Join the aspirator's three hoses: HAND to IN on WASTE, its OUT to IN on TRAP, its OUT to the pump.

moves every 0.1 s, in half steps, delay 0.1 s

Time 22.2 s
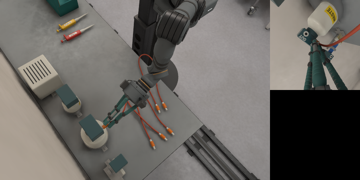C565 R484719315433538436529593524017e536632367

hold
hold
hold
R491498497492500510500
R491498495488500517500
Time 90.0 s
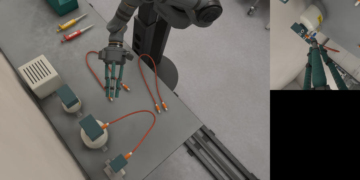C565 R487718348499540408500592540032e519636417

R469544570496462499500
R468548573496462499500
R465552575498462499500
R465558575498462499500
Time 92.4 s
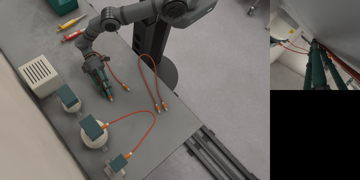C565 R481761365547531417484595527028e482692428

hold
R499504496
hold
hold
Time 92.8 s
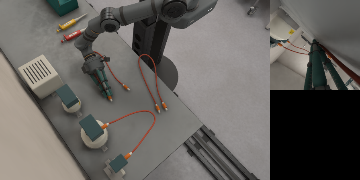C565 R481761365547531417484595527019e482692428

hold
hold
hold
hold
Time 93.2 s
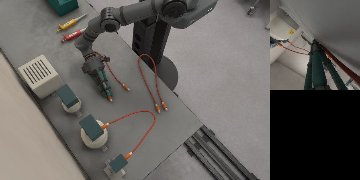C565 R481761365547531417484595527019e482692427

hold
hold
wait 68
R500482500502504501500
R498464499502512501500
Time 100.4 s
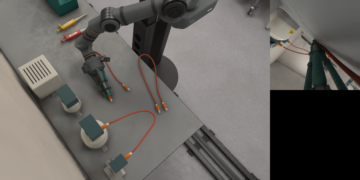C565 R481761365547531417485595527018e482692427

R495456502502524501500
R489456507502532501500
R484460509502536501500
R481466510503536499500
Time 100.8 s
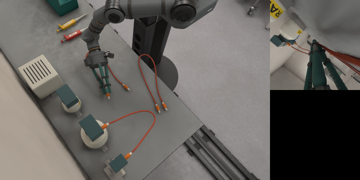C565 R479752366529533410489594532018e488679429

R481470510503536499500
R481474510503538499500
R479476512504538499500
R479476512504536499500e554462504
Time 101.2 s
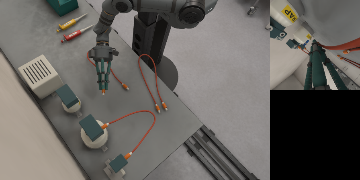C565 R475745368502536407500593536018e497667433

R480476510503536499500e551464499
R480478510502538501500
R477480511503538499500
R477480511503538499500
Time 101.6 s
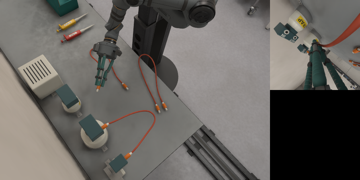C565 R470741370476538411511592537018e507658434

R475478510503538499500
R475478510503538499500
R471478509503538497500
R468478508503538497500
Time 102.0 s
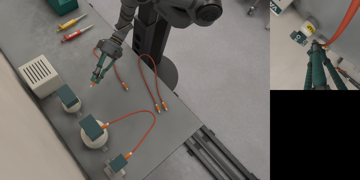C565 R464736373452541422522591534018e515650430

R464476504501538498500
R460476501501536498500
R457480491501526498500
R454484481500512500500
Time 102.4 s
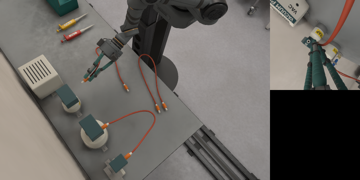C565 R456731374434543438533590528018e522643422

R462492482
R477498486500502500500
R490498492
hold
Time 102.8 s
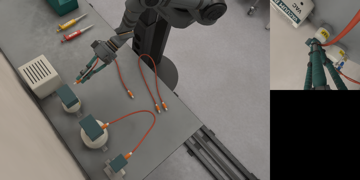C565 R449730370432543441534590527018e521642418

hold
hold
hold
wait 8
R497498480502500501500
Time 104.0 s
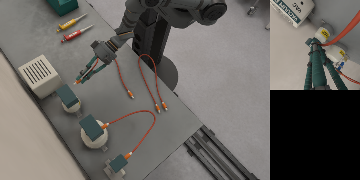C565 R449730370432543441534590527018e521642417

R492498463502502501500
R488500468502502501500
R487500483
R488498492
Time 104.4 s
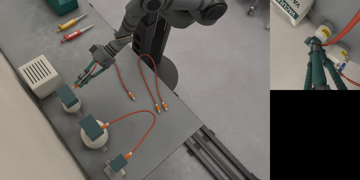C565 R447730364431544442533590528018e522643413

R489498494
R490498492
R491498490
hold
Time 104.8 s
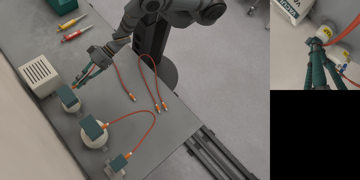C565 R445730363431544442534590528018e521643412

hold
hold
hold
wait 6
R491496490499500502500
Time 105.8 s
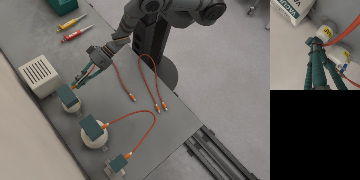C565 R445730363431544442534590528018e521644411

R486494486
R481494483499500504500
R476492479497500508500
R472492477
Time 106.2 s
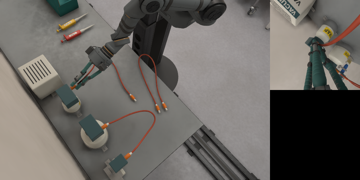C565 R444730362431544443534590528018e520644411

R474490478
R472490477495498507500
hold
hold
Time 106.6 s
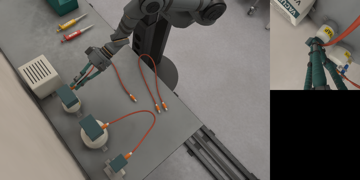C565 R443730362431545443535589528018e520644410

hold
R485494488498500506500
R495498496499500502500
R502500501
R503500503500498500500
